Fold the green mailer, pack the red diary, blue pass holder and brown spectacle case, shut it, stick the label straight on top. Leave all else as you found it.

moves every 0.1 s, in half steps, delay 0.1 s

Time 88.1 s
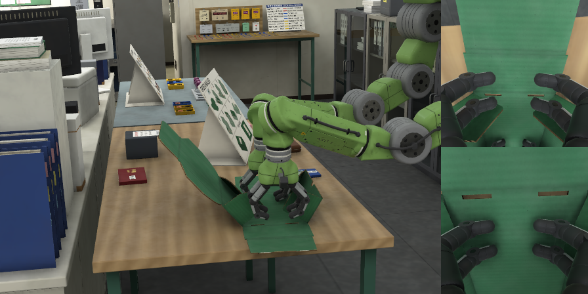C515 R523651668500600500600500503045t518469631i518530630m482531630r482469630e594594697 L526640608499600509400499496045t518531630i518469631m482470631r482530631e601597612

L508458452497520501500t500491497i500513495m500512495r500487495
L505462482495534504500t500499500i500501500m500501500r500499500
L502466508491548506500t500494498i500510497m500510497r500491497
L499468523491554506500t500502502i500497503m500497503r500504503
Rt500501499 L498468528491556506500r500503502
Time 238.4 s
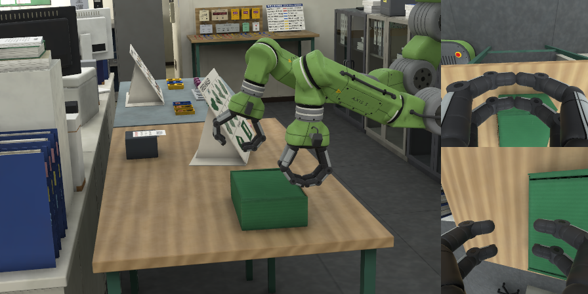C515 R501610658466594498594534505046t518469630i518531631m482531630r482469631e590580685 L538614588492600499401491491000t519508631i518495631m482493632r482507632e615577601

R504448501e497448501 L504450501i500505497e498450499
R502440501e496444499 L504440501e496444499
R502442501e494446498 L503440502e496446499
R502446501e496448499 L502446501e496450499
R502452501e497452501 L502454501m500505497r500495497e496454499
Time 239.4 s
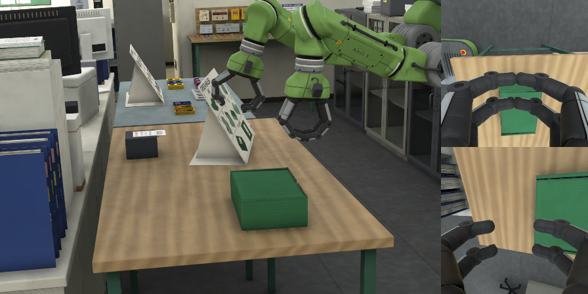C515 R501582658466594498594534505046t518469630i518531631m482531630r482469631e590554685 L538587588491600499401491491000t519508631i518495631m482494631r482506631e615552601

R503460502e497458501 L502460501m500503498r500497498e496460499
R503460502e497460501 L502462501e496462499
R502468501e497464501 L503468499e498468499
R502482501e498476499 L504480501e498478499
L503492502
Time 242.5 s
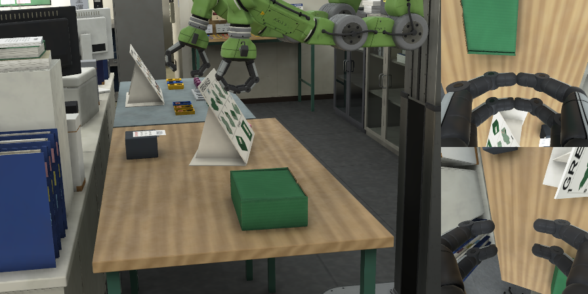C515 R463573749466594497594534509046t518469630i518531631m482531630r482469631e551542779 L503577680491600499401491488000t519508630i518495630m482494630r482506630e580540696

B518438503
Lm500502499 B517441503
B516445503
Lr500498499 B515449502
B514453502
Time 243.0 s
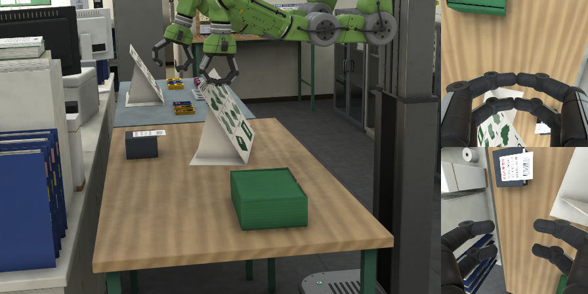C515 R450573779466594496593534510046t518469630i518531631m482531630r482469631e538543809 L491577711492600498401491487000t519508630i518495630m482494630r482506630e568540727

B512458502
B511464502
B509469501
B507474501
B505480501
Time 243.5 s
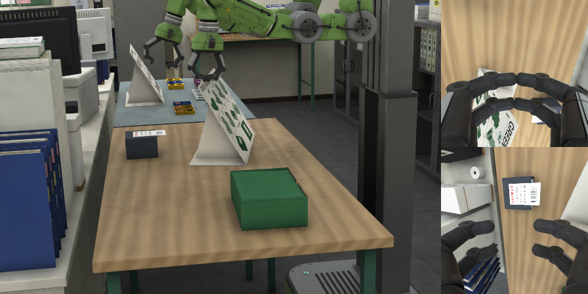C515 R441573799466594496593534510046t518469630i518531631m482531630r482469631e529543830 L482577731492600498401491486000t519508630i518495630m482494630r482506630e559540747

B504487501
B502493501
hold
hold
Li500503499m500501499r500499499
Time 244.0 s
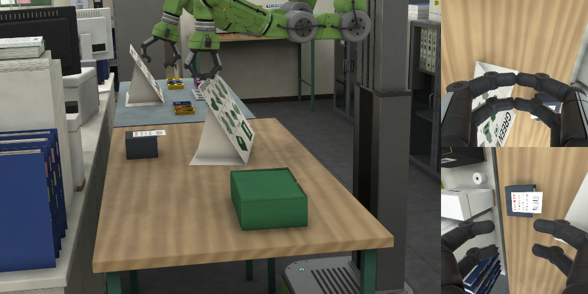C515 R439573804466594496593534511046t518469630i518531631m482531630r482469631e526543836 L480577736492600498401491486000t519508630i518495630m482494630r482506630e557540753

hold
hold
Lm500502499r500498499
hold
hold
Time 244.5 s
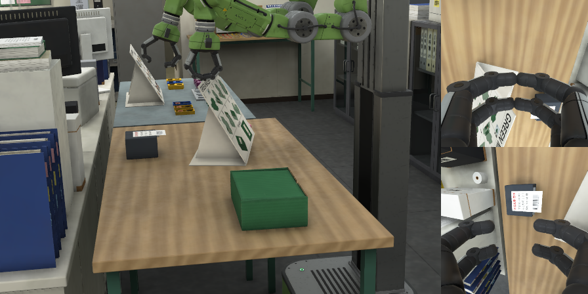C515 R439573803466594496593534511046t518469630i518531631m482531630r482469631e526542835 L480577736491600499401491486000t519508630i518495630m482493630r482507630e557540753

hold
R501540498
R499584497
R499602497500498500500
R498600499
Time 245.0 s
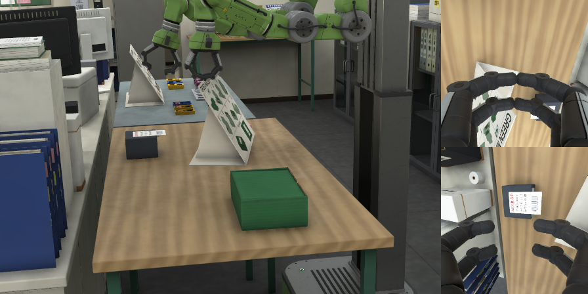C515 R439582803466594496593534511046t518469630i518531631m482531630r482469631e527546836 L480577736491600499401491486000t519508630i518496630m482493630r482507630e557541753

R498600499499498502500
R499598497
R501592498
R503584499
R503574499 Li500502499m500503499r500497499
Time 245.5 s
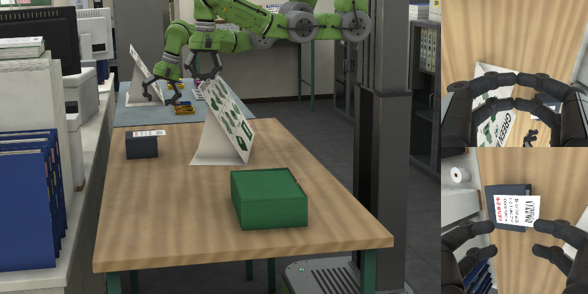C515 R438606802467594496593534512046t518469630i518531631m482531630r482469631e529555837 L480577736491600499401491486000t519508630i518496630m482493630r482507630e557540753

R502562501
R503536502
R503512502
hold
hold
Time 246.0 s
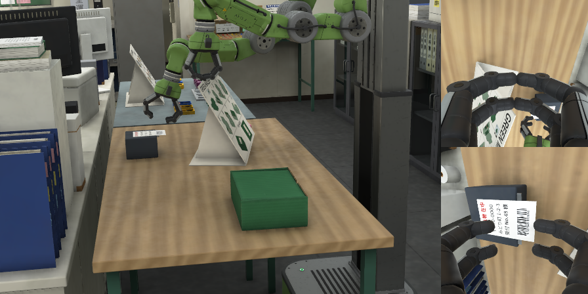C515 R438622802466594496593534512046t518469630i518531631m482531630r482469631e530558837 L480577736491600499401491486000t519508630i518495630m482494630r482506630e557540753

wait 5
Lm500502499
hold
Lr500498499
hold
hold
hold
hold
R502524501501498498500
R501548503 Lt500499499
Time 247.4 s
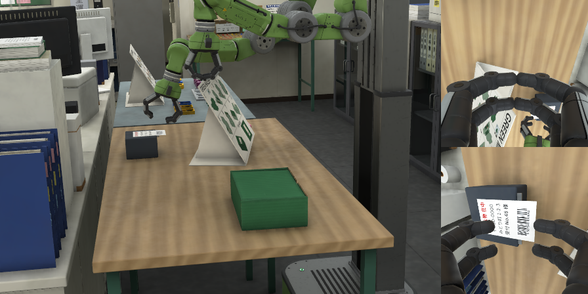C515 R438622802466594495593534512046t518469630i518531631m482531630r482469631e530558837 L480577736491600499401491486000t519508630i518495630m482494630r482506630e557540753

R501552503499498497500
R502542501
R502532501500500500500
R503524502
R504512501
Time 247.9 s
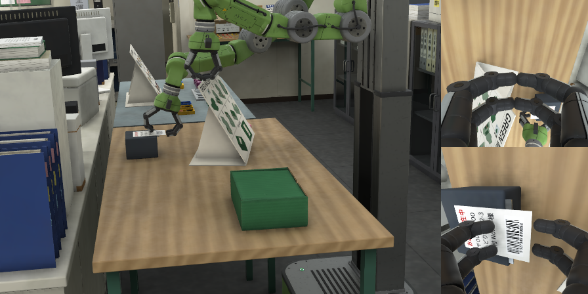C515 R437634802468595496594532513046t518469630i518531631m482531630r482469631e527557836 L480577736491600499401491486000t519509630i518495630m482494630r482506630e557541753

hold
hold
hold
R494498501r500501500
R487496501499500502500
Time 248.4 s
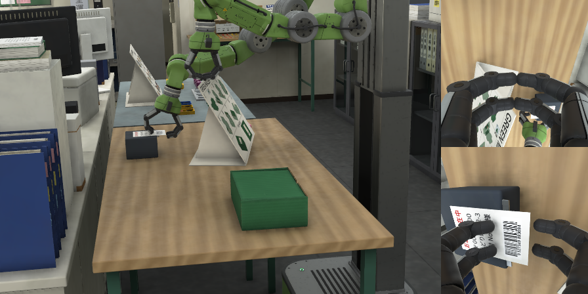C515 R438635802468595496594533513046t518469630i518531631m482531630r482468631e527557835 L480577736491600499401491486000t519509630i518495630m482494630r482506630e557540753

R483496500
R484496499
R486494500501500503500
R488494499t500504500i500497500m500497500r500503500
R496494499t500506500i500495500m500495500r500505500
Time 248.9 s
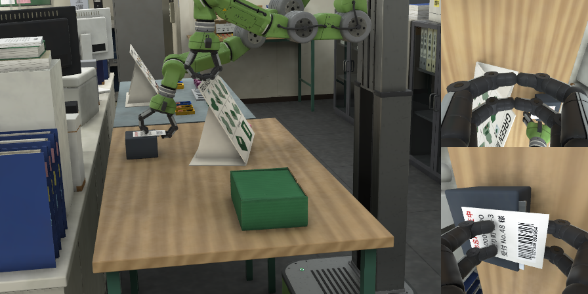C515 R433635801467594495593534513046t518469630i518531631m482531630r482469631e522552834 L480577736492600499401491486000t519509630i518495630m482494630r482506630e557541753

R503490502t500506500i500495500r500505500
R509492504501500503500i500495500m500495500r500505500
R511490502t500502500i500495500m500495500r500505500
R511492502499500502500i500495500m500495500r500505500
R511492502499500502500t500502500i500495500m500495500r500505500
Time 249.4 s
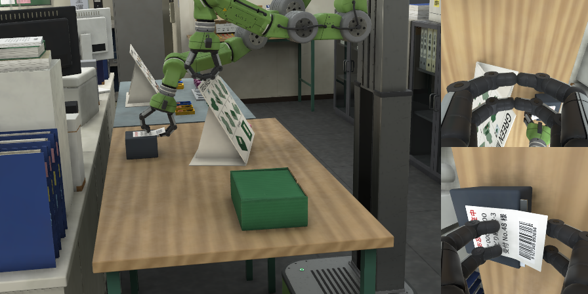C515 R433633801465594496593535513032t518476630i518524631m482524630r482476630e523554834 L480577736491600499401491486000t519509630i518495630m482494630r482506630e557540753

R511494502t500503500i500495500m500495500r500505500
R509494501499500502500t500503500i500495500m500495500r500505500
R508494503t500503500i500495500m500495500r500505500 Lt500498499
R509496504501500503500t500504500i500495500m500495500r500505500
R508496503t500504500i500495500m500495500r500505500
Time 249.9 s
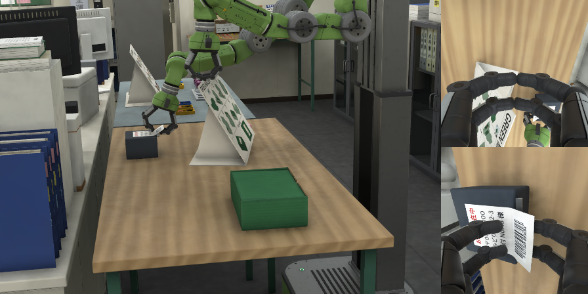C515 R435632802464593495592536513022t518479630i518517631m482517630r482483630e527557836 L480577736492600499401491486000t519509630i518495630m482494630r482506630e557540753

R509496501501500503500t500504500i500495500m500495500r500505500
R508496503t500504500i500495500m500495500r500505500
R509500504499500502500t500504500i500495500m500495500r500505500
R508496503t500504500i500495500m500495500r500505500
R509496501t500504500i500495500m500495500r500505500
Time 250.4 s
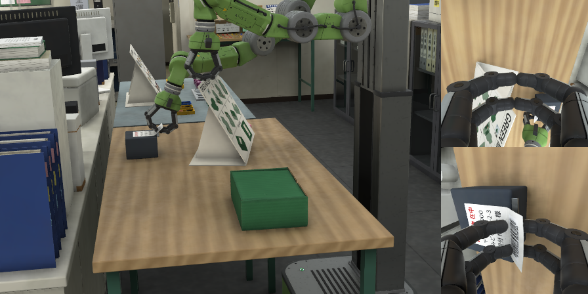C515 R436632802462592495591538513008t518486631i518510631m482510631r482490631e530559836 L480577736492600499401491486000t519508630i518495630m482494630r482506630e557540753

R506496502t500505500i500495500m500499500r500501500 Lr500499498
Rt500505500r500500499
Rt500500499i500499499m500498499r500502499
Rt500502498i500494496m500494497r500508496 Lr500498499
Rt500505496i500490493m500489494r500513493
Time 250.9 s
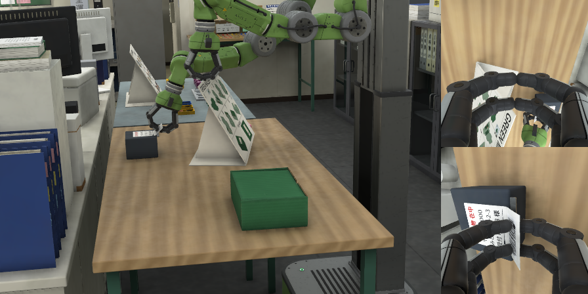C515 R437631802462592495591539513001t518490631i518506632m482508631r482490632e531560837 L480577736491600499401491486000t519508630i518495630m482494630r482507629e557540753

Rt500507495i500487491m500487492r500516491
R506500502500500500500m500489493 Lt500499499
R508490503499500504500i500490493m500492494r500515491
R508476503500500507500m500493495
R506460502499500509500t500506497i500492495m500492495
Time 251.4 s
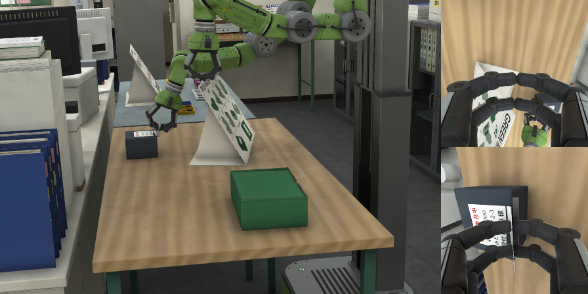C515 R437630802460591494591541513000t518491629i518503629m482504629r482492631e532561837 L480578736492600499401492486000t519509630i518495630m482494630r482507630e557540753

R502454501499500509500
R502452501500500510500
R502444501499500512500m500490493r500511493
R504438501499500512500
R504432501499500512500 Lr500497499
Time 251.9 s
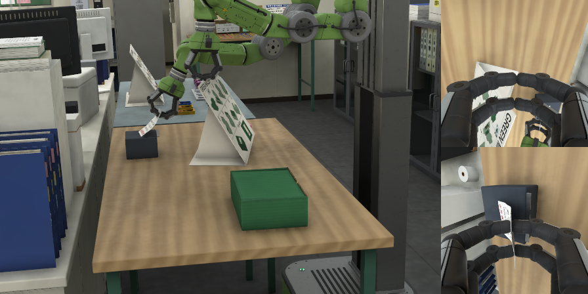C515 R437617802451587493586549512000t518491629i518503629m482505630r482493630e537564839 L480577736492600499401491486000t519509630i518495630m482494630r482507630e557540753

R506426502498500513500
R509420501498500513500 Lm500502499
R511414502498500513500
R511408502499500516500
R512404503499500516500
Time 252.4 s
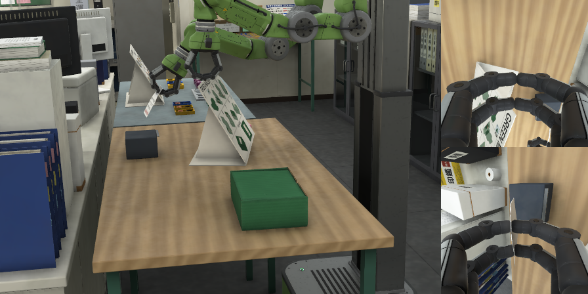C515 R438598802442581492580559511000t518491629i518503629m482505630r482493630e543565841 L480577736492600499401491486000t519509630i518495630m482494630r482507630e557540753

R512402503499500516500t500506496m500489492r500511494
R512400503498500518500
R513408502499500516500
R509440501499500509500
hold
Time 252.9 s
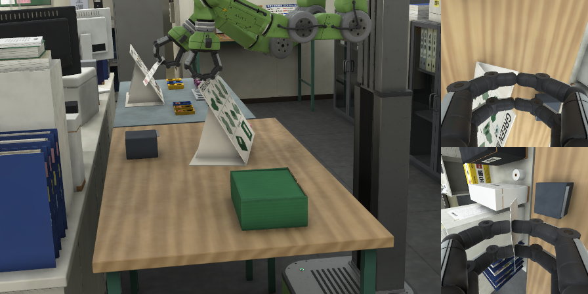C515 R441572803430571490570571510000t518491629i518503629m482505630r482493630e546563841 L480577736492600499401491486000t519509630i518495630m482494630r482507630e557540753

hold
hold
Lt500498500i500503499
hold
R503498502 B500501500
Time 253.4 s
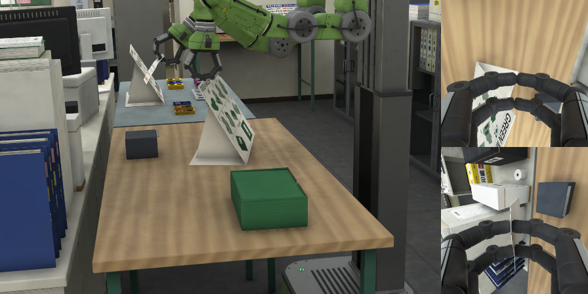C515 R441569803429570490569571510000t518491629i518503629m482505630r482493630e546563841 L480577736492600499401491486000t519509630i518496630m482494630r482507630e557540753

Lt500498499i500503498r500498499 B498505500
B496511499
Rm500488492r500510495 B495518499
B494524499
B491529499
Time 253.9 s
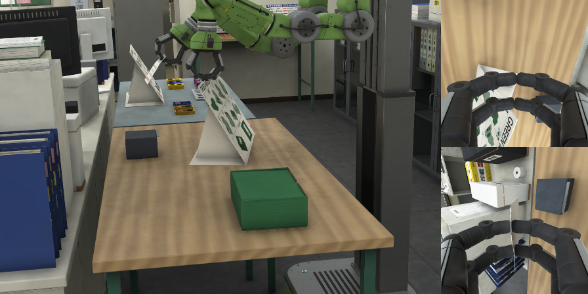C515 R443569799429570490569571510000t518491629i518503629m482505630r482493630e548563837 L482577732492600498401491486000t519508631i518496630m482494630r482507630e559540749

B489535499
Li500502499 B488540499
Lt500499499 B488544498
Li500502498 B486548498
B485552498
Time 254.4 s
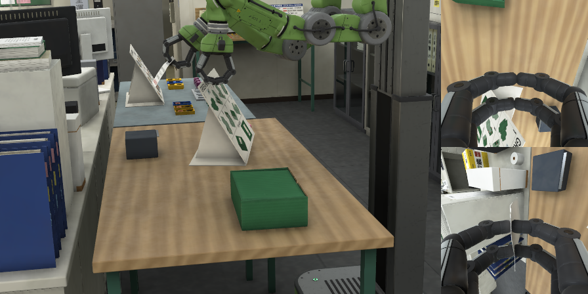C515 R451569781429570491569572510000t518491629i518503629m482505630r482493630e556563818 L490577714491600499401491486000t519508631i518496631m482494630r482507630e566540731

B484555498
B483558498
Li500502499 B482561498
B482562498
B482563498
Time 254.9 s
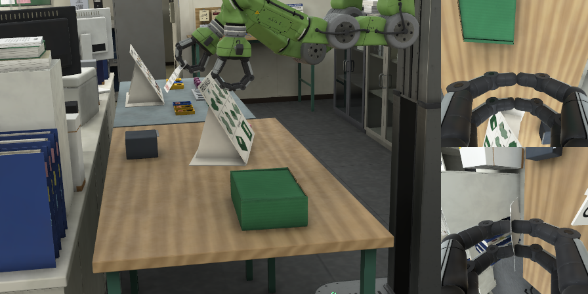C515 R465569750429570491569571509000t518491629i518503629m482505630r482493630e568563790 L503577683491600499401491487000t519508630i518495630m482494630r482507630e578540702

B481564498
B481564498
B481563498
B482562498
Ri500492495m500488491r500510496 B483560498
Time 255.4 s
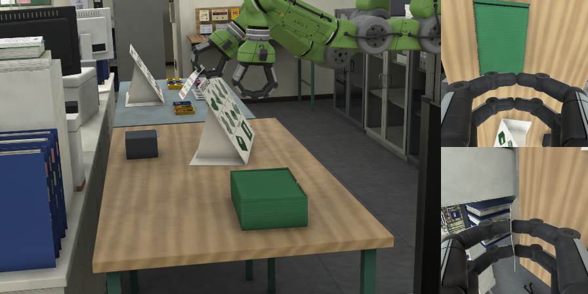C515 R477569721429570492569571509000t518491629i518503629m482505630r482493630e582563757 L515577654491600499401491488000t519508630i518495630m482494630r482507630e592540669

B483557498
B484555498
B485552498
B486548498
B487543498
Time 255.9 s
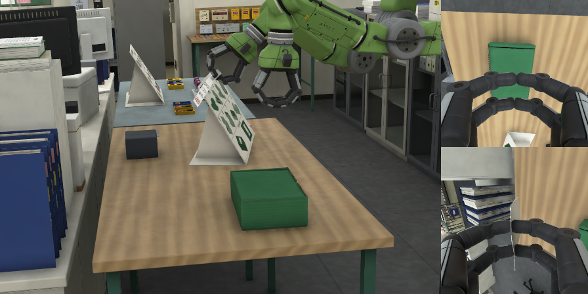C515 R490569690429570493569571508000t518491629i518503629m482505630r482493630e595562728 L527577622491600499401491489000t519508630i518495630m482494630r482507630e603540640

B489538498
R501498506499500502500 B490533499
B492528499
B494522499
B495517499
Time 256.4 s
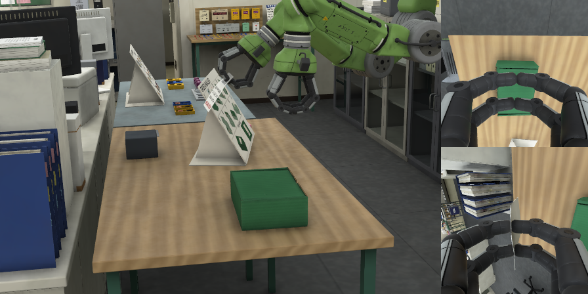C515 R497569674428569493569572508000t518491629i518503629m482505630r482493630e603563709 L534577606491600499401491489000t519508630i518495630m482494630r482507630e611540621

B497511500
hold
hold
Ri500493496m500487490
hold
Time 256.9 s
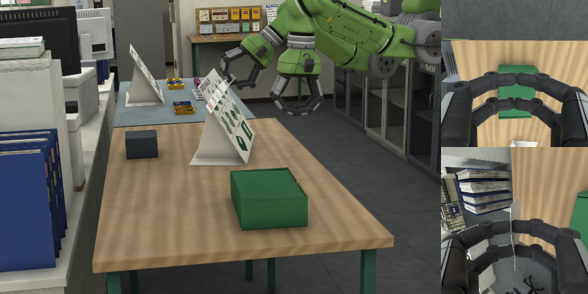C515 R499569670428569493569572507000t518491629i518503629m482505630r482493630e605563704 L535577602491600499401491489000t519508630i518495630m482494630r482507630e612540617

hold
hold
R527530475499500504500 L484534506501500498500
R549564456499502509500 L461568514501502496500
R558578450499502512500 L451582518
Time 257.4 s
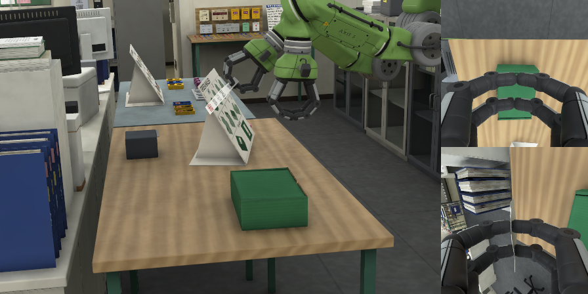C515 R501571668428569493568573507000t518491629i518503630m482505630r482493630e607564705 L534580603492600499401492489000t519508630i518495630m482494630r482507630e611542617

R556576451499500512500 L452580520499502497500
R557578449498500511500 L453580526501502498500
R559578449498500511500 L455576530501502498500t500498499
R559576449498502511500 L457570541
R554568452499502509500 L459564552500500500500
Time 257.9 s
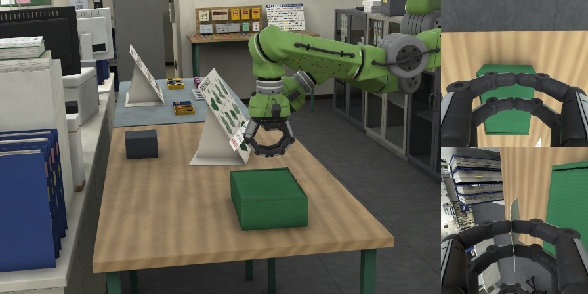C515 R517594653421560493560580505000t518491629i518503630m482505630r482493631e623574707 L520604609498600500400498491000t519508630i518495630m482494630r482507630e599548618

R536544472500500507500 L461560560499500497500
L464554563
R502500501 L478532543500500500500
L495510518
Lt500499499
